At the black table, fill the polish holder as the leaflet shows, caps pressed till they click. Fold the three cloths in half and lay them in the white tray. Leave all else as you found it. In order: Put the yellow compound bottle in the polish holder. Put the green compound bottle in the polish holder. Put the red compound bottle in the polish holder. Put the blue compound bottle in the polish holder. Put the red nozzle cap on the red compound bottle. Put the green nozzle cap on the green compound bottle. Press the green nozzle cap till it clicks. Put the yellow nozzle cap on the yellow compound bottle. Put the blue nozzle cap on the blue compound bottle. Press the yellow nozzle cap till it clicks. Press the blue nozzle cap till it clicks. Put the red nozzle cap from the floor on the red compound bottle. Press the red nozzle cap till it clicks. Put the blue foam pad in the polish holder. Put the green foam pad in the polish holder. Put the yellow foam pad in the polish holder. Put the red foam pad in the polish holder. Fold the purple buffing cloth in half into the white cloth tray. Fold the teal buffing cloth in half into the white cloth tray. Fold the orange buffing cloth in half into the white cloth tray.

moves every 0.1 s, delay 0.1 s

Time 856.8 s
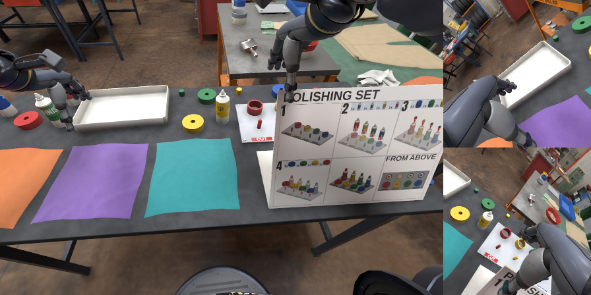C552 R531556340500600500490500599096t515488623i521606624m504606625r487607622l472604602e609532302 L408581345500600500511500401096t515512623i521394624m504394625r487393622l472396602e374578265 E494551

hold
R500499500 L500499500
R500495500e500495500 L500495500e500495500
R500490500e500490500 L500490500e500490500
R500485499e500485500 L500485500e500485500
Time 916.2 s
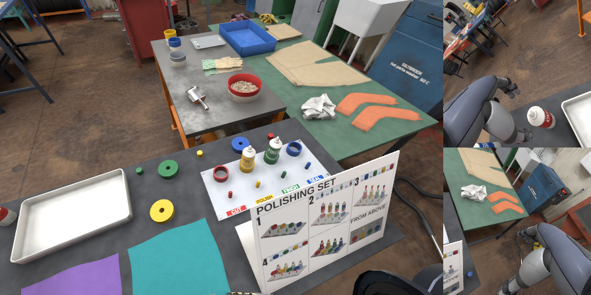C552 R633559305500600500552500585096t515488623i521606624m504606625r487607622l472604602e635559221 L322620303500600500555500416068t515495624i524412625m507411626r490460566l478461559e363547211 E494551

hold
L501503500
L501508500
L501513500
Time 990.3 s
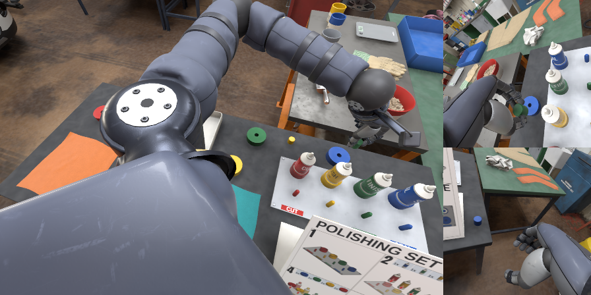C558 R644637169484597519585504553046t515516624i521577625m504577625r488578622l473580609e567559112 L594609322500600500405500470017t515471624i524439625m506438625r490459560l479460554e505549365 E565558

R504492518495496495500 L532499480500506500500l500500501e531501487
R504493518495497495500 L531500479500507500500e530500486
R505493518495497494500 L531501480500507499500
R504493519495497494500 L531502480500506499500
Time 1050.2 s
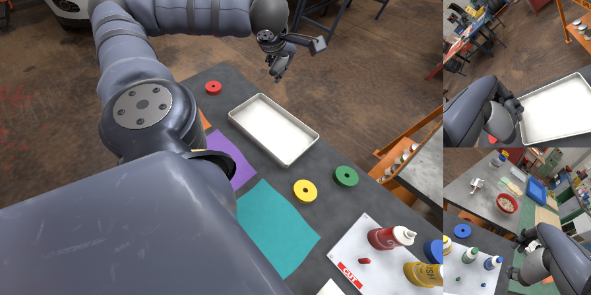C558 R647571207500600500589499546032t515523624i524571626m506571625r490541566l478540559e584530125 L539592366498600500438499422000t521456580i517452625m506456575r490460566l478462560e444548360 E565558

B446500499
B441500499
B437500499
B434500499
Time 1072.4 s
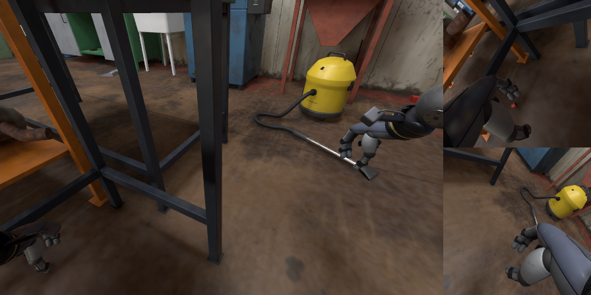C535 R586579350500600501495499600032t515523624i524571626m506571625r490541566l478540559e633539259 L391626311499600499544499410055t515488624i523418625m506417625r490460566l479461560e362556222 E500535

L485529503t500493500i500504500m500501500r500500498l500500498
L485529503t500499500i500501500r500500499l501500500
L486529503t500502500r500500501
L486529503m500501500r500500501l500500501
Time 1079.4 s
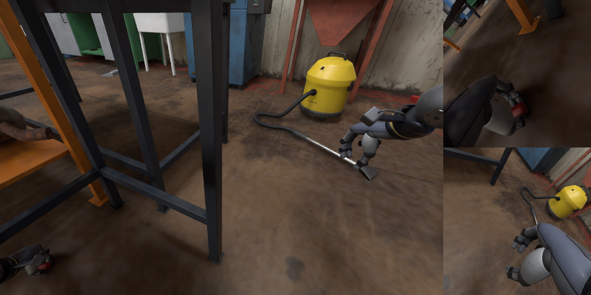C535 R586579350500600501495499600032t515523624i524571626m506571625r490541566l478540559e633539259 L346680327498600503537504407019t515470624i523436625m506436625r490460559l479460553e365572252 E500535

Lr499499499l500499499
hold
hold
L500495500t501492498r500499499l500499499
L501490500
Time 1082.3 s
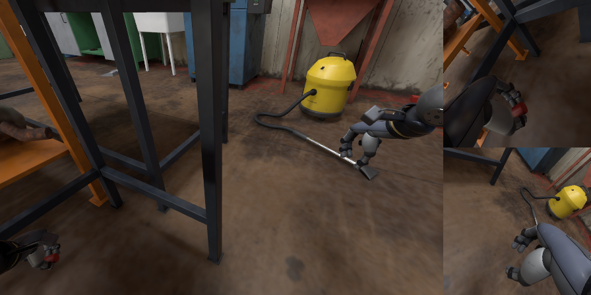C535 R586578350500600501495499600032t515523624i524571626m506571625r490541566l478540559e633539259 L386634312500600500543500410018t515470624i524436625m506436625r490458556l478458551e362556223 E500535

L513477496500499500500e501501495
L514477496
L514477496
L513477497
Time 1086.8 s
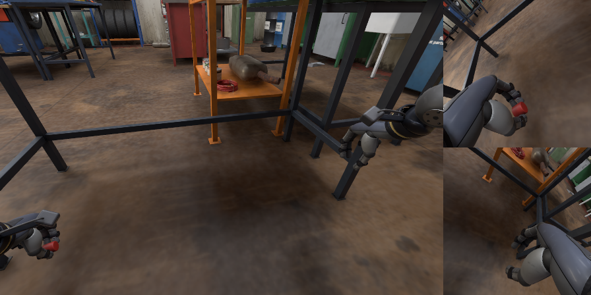C535 R586579350500600501495499600032t515523624i524571626m506571625r490541566l478540559e633539259 L398613309500600500544500410018t516470624i524436625m506436625r490457556l478458551e362556221 E500535

B500500500
R500498500 L500498500
R500496500e500496500 L500496500e500496500
R500492500e500492500 L500492500e500491500
R500489500e500488500 L500489500e500488500
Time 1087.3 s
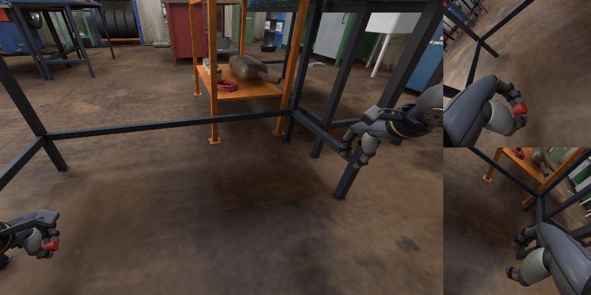C535 R586578350500600501495499600032t515523624i524571626m506571625r490541566l478540559e633538259 L398613309500600500544500410018t516470624i524436625m506436625r490457556l478458551e362556220 E500535

R500486500e500485500 L500486500e500486500
R500483500e500482500 L500483500e500482500
R500480500e500480500 L500480500e500480500
R500477500e500479500 L500477500e500479500
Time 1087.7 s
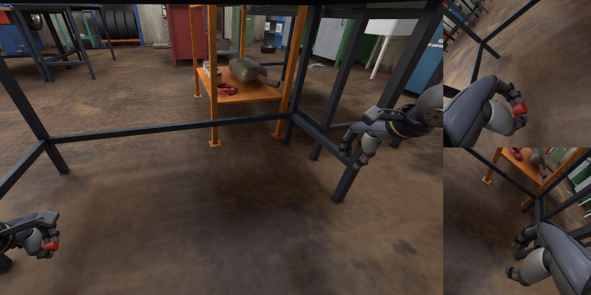C535 R586579350500600501495499600032t515523624i524571626m506571625r490541566l478540559e633538259 L398613309500600500544500410018t516470624i524436625m506436625r490457556l478458551e362556220 E500535

R500474500e500479500 L500475500e500479499
R500476500e500479500 L500476500e500480499
R500479500e500479500 L500478500e500480500
R500478500e500479500 L500478500e500479500
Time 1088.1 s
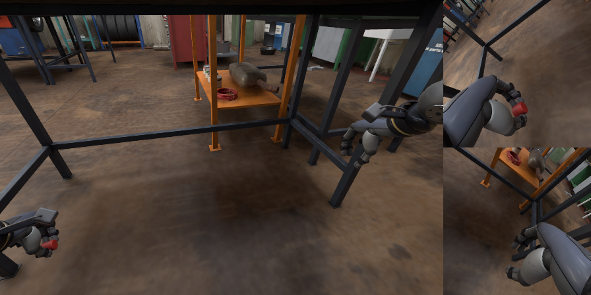C535 R586577350500600501495499600032t515523624i524571626m506571625r490541566l478540559e633538259 L398611309500600500544500410018t516470624i524436625m506436625r490457556l478458551e362556220 E500535

R500478500e500479500 L500479500e500479500
R500479500e500479500 L500479500e500479500
R500480500e500479500 L500479500e500479500
R500479500e500479500 L500478500e500479500
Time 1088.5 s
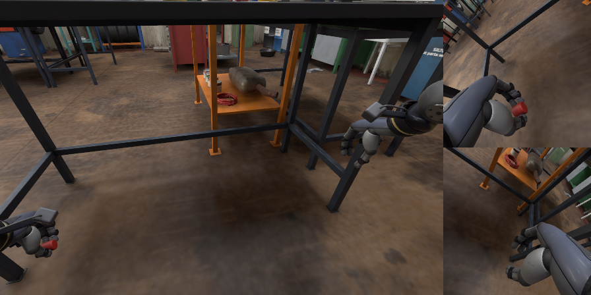C535 R586577350500600501495499600032t515523624i524571626m506571625r490541566l478540559e633538259 L398611309500600500544500410018t516470624i524436625m506436625r490457556l478458551e362556220 E500535

R500480500e500479500 L500480500e500479500
R500479500e500479500 L500479500e500478500
R500479500e500479500 L500480500e500478500
R500478500e500479500 L500479500e500479500
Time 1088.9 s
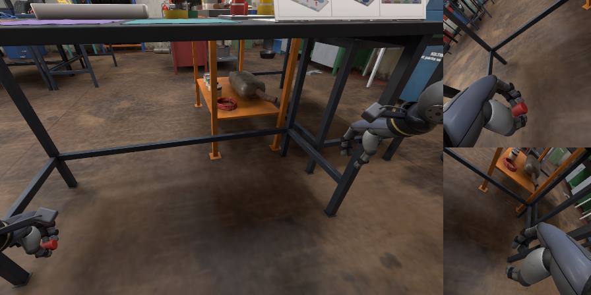C535 R586577350500600501495499600032t515523624i524571626m506571625r490541566l478540559e633538259 L398611309500600500544500410018t516470624i524436625m506436625r490457556l478458551e362556220 E500535

R500479500e500479500 L500479500e500480500
R500480500e500479500 L500480500t499492498m500504498e500479500
R500479500e500479500 L500479500e500479500
R500479500e500479500 L500478500e500479500
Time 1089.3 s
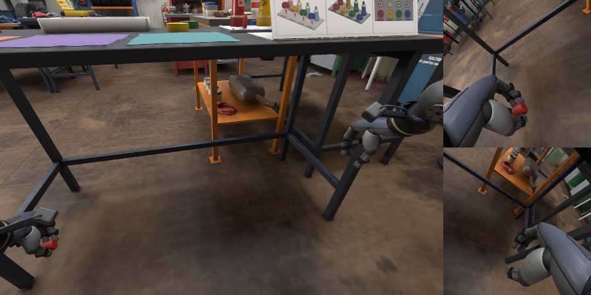C535 R586577350500600501495499600032t515523624i524571626m506571625r490541566l478540559e633538259 L398611309500600500544500410018t515470624i524436625m506436625r490457556l478458551e362556220 E500535

R500479500e500479500 L500479500e500479500
R500480500e500480500 L500480500e500479500
R500481500e500480500 L500481500e500480500
R500481500e500480500 L500480500e500480500
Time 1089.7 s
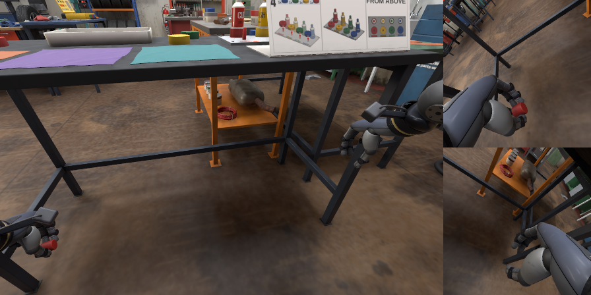C535 R586577350500600501495499600032t515523624i524571626m506571625r490541566l478540559e633538259 L398611309500600500544500410018t515470624i524437625m507436625r490457556l478458551e362556220 E500535

R500478500e500479500 L500479500e500480499
R500479500e500479500 L500479500e500479500
R500479500e500479500 L500478500t501492498e500479500
R500480500e500480500 L500479500e500479500
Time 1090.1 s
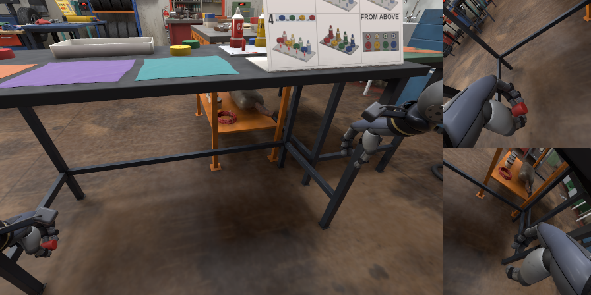C535 R586577350500600501495499600032t515523624i524571626m506571625r490541566l478540559e633538259 L398611309500600500544500410018t515470624i524437625m507436625r490457556l478458551e362556220 E500535

R500479500e500480500 L500479500e500479499
R500480499e500480500 L500481500e500480500
R500480500e500479500 L500481499e500480500
R500480500e500479500 L500480500e500479500
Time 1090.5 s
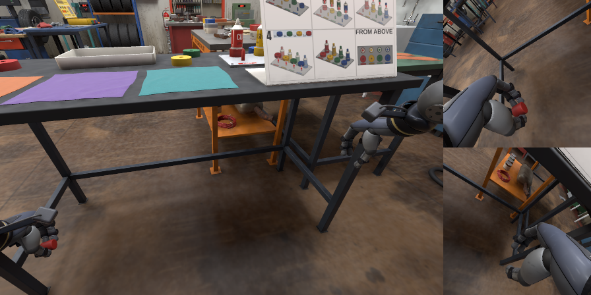C535 R586577350500600501495499600032t515523624i524571626m506571625r490541566l478540559e633538259 L398611309500600500544500410018t515470624i524437625m507436625r490457556l478458551e362556220 E500535

R500478500e500479500 L500478500e500479500
R500479500e500480500 L500479500e500479500
R500481500e500480500 L500480500e500480500
R500481500e500480500 L500481500e500481500
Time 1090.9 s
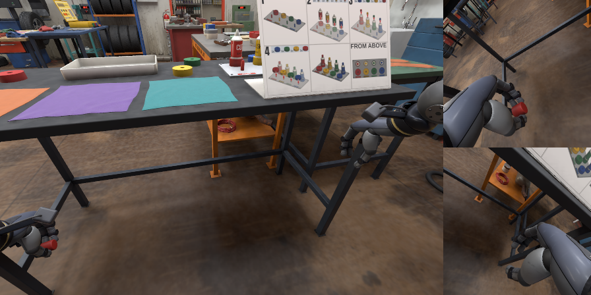C535 R586577350500600501495499600032t515523624i524571626m506571625r490541566l478540559e633538259 L398611309500600500544500410018t515470624i524437625m507436625r490457556l478458551e362556220 E500535

R500479500e500480500 L500480500t502491498e500480500
R500479500e500480500 L500479500e500480500
R500481500e500481500 L500480500e500480500
R500482500e500481500 L500482500e500481500
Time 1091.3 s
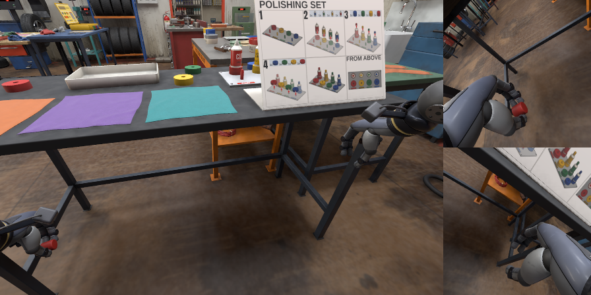C535 R586577350500600501495499600032t515523624i524571626m506571625r490541566l478540559e633538259 L398611309500600500544500410018t516470624i524437625m507436624r490457556l478458551e362556220 E500535

R500482500e500481500 L500483500e500481500
R500484500e501482500 L500484500e500481500
R500487500e501483499 L500487499e500482500
R500490499e500487499 L500490500e500486500
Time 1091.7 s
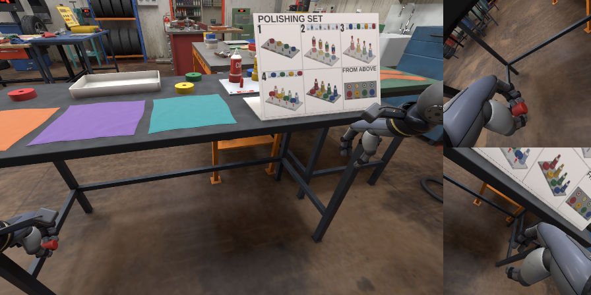C535 R586578350500600501495499600032t515523624i524571626m506571625r490541566l478540559e633538259 L398612309501600500544500410018t516470624i524437625m507436624r490457556l478458551e362556220 E500535

R500493499e500493499 L500494500e500493500
L500496500e500498500
hold
hold
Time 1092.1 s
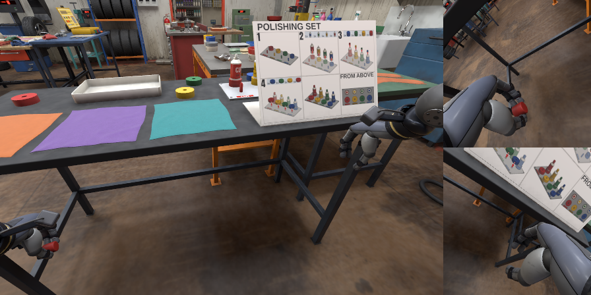C535 R586579350500600501495499600032t515523624i524571626m506571625r490541566l478540559e633538259 L398613309500600500544500410018t516470624i524437625m507436624r490457556l478458551e362556220 E500535

hold
R500498500 L500498500
R500495500e500496500 L500496500e500496500
R500492500e500492500 L500492500e500492500
R500489500e500489500 L500489500e500488500
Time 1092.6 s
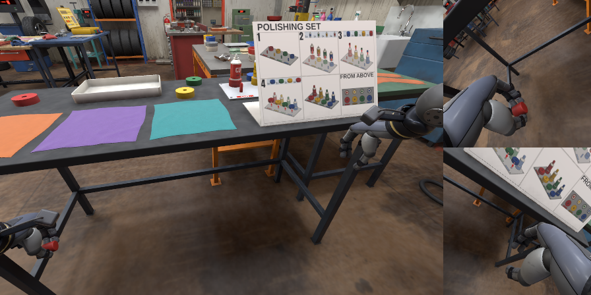C535 R586578350500600501495499600032t515523624i524571626m506571625r490541566l478540559e633538259 L398613309500600500544500410018t516470624i524437625m507436624r490457556l478458551e362556220 E500535

R500486500e500486500 L500486500e500486500
R500482500e500483500 L500483500e500484500
R500480500e500482500 L500480500e500482500
R500477500e500481501 L500477500e500482500
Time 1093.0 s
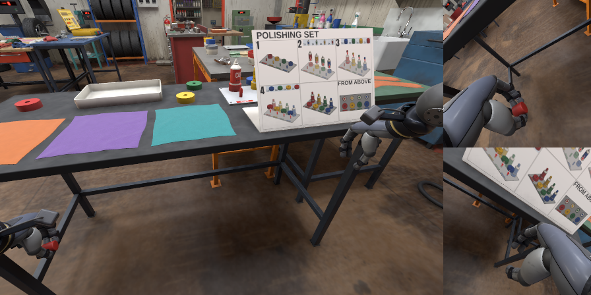C535 R586578350500600501495499600032t515523624i524571626m506571625r490541566l478540559e633538259 L398613309500600500544500410018t516470624i524437625m507436624r490457556l478458551e362556220 E500535

R500476500e500479501 L500476500e500480499
R500476500e500477500 L500476500e500478500
R500477500e500478500 L500478499e500477500
R500479500e500479500 L500479500e500478500
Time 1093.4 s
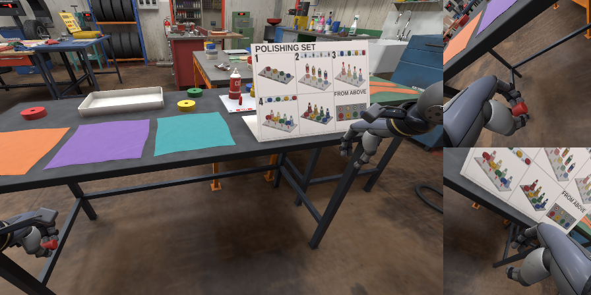C535 R586577350500600501495499600032t515523624i524571626m506571625r490541566l478540559e633538259 L398611309500600500544500410018t516470624i524437625m507436624r490457556l478458551e362557220 E500535

R501479500e500479500 L500478500e500479500
R500478500e500478500 L500478500e500479500
R500478500e500478500 L500479500e500478500
R500479500e500478500 L500479500e500478500
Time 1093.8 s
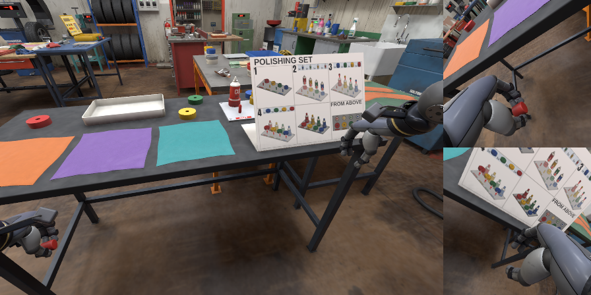C535 R586577350500600501495499600032t515523624i524571626m506571625r490541566l478540559e633538259 L398611309500600500544500410018t516470624i524437625m507436624r490457556l478458551e362557220 E500535

R500478500e500478500 L500478500e500478500
R500478500e500478500 L500477500e500478500
R500477500e500478500 L500477500e500478500
R500478500e500478500 L500479500e500478500
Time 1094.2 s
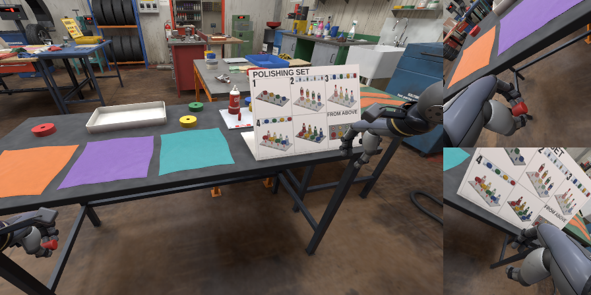C535 R586577350500600501495499600032t515523624i524571626m506571625r490541566l478540559e633538259 L398611309500600500544500410018t516470624i524437625m507436624r490457556l478458551e362556220 E500535

R500478500e500478500 L500479500e500478500
R500479500e500478500 L500479500e500478500
R500478500e500478500 L500477500e500478500
R500477500e500478500 L500476500e500478500
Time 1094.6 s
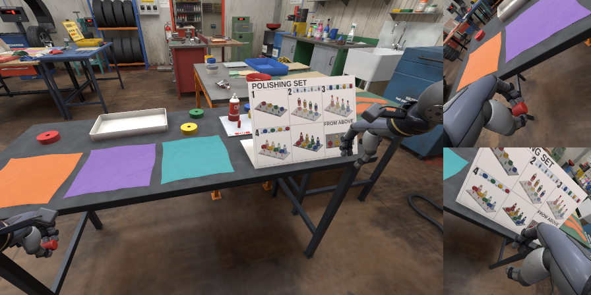C535 R586577350500600501495499600032t515523624i524571626m506571625r490541566l478540559e633538259 L398612309500600500544500410018t516470624i524437625m507436624r490457556l478458551e362556220 E500535

R500478500e500478500 L500478500e500478500
R500478500e500478500 L500478499e500478500
R500478500e500478500 L500479500e500478500
R500478499e500478500 L500478500e500478500
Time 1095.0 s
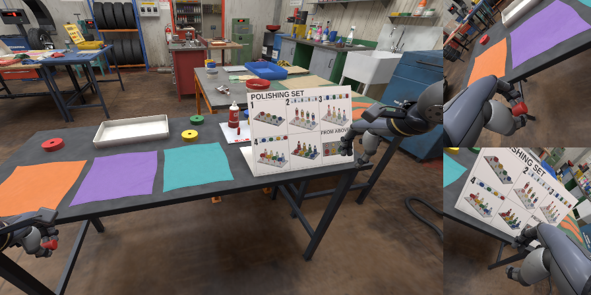C535 R586577350500600501495499600032t515523624i524571626m506571625r490541566l478540559e633538259 L398611309500600500544500410018t516470624i524437625m507436624r490457556l478458551e362556220 E500535

R500478499e500478500 L500477500e500478500
R500477500e500478500 L500477500e500477500
R500479500e500478500 L500479500e500478500
R500479500e500478500 L500479500e500478500
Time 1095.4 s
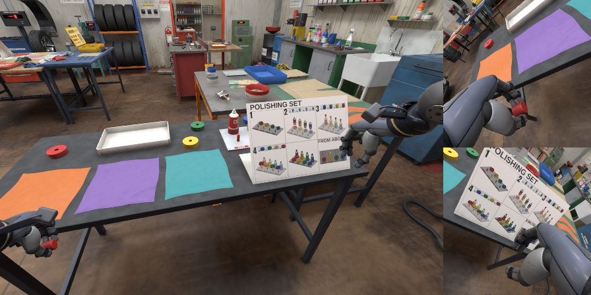C535 R586577350500600501495499600032t515523624i524571626m506571625r490541566l478540559e633538259 L398611309500600500544500410018t516470624i524437625m507436624r490457556l478458551e362556220 E500535

R500478500e500478500 L500478500e500478500
R500477500e500478500 L500477500t500491497m499503499e500478500
R500478500e500478500 L500478500e500478500
R500478500e500478500 L500478500e500478500
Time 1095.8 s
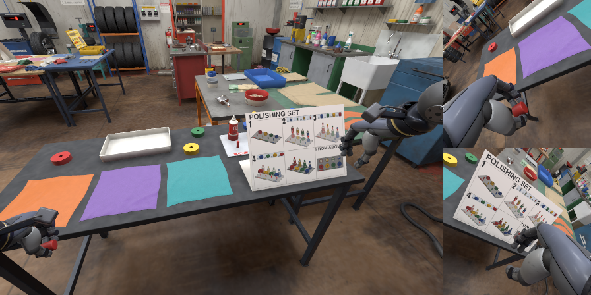C535 R586577350500600501495499600032t515523624i524571626m506571625r490541566l478540559e633538259 L398611309500600500544500410018t516470624i524437625m506436624r490457556l478458551e362556220 E500535

R500478500e500478500 L500478500e500478500
R500478500e500478500 L500478500e500478500
R500478500e500478500 L500478500e500478500
R500479500e500479500 L500479499e500478500
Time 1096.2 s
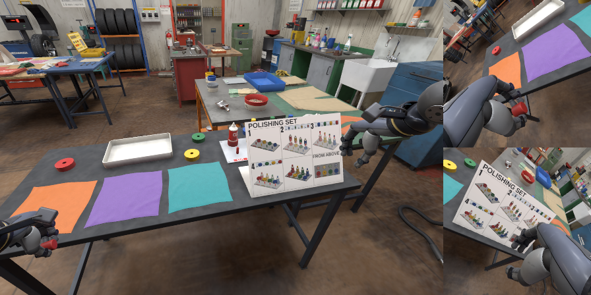C535 R586577350500600501495499600032t515523624i524571626m506571625r490541566l478540559e633538259 L398611309500600500544500410018t515469624i524436625m506436625r490457556l478458551e362556220 E500535

R500479500e500479500 L500479500e500479500
R500479500e500479500 L500479500e500480500
R500480500e500479500 L500480500e500479500
R500483500e500480500 L500483500e500479500
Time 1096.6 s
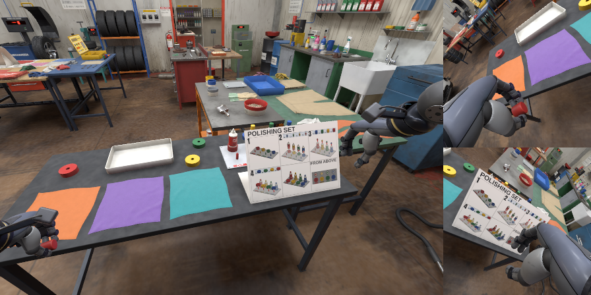C535 R586577350500600501495499600032t515523624i524571626m506571625r490541566l478540559e633538259 L398611309500600500544500410018t515469624i524436625m506436625r490457556l478458551e362556220 E500535

R500486499e501482499 L500486500e500481501
R500490499e501488499 L500490500e500486500
R500493500e500493500 L500493500e500492500
Re500497500 L500496500e500497500
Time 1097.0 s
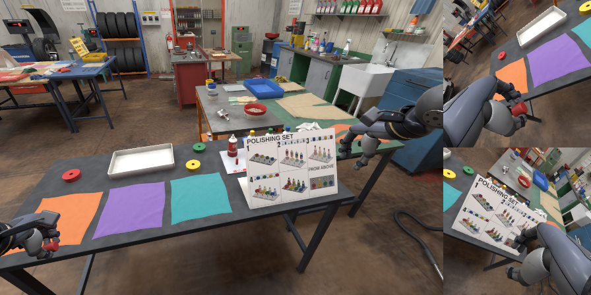C535 R586579350500600501495499600032t515523624i524571626m506571625r490541566l478540559e633539259 L398614309500600500544500410018t515469624i524436625m506436625r490457556l478458551e362557221 E500535

hold
R500499500
hold
hold
B501500499
